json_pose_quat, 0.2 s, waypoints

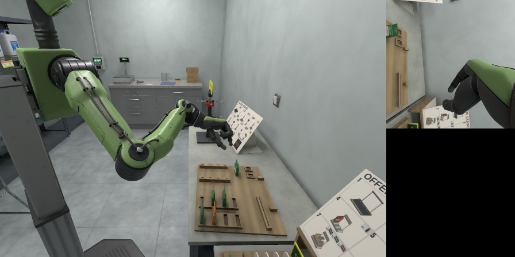R 462 -496 1202, 2 -72 -70, 98 -13 15, 9, tips 15 29 124, 15 64 125, 7 43 74, -10 40 66. Base. Camera -112 -877 1579, 64 64 -42, 71 -70 1
{"arm": {"position": [0.462, -0.496, 1.202], "rotation": [0.306, 0.711, 0.586, -0.241], "gripper": 0.009, "thumb": [0.015, 0.029, 0.124], "index": [0.015, 0.064, 0.125], "middle": [0.007, 0.043, 0.074], "ring": [-0.010, 0.040, 0.066]}, "base": [0.000, 0.000, 0.000]}

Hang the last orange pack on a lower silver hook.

{"arm": {"position": [0.466, -0.501, 1.172], "rotation": [0.291, 0.745, 0.573, -0.179], "gripper": 0.011, "index": [0.015, 0.065, 0.125], "ring": [-0.010, 0.040, 0.065]}}
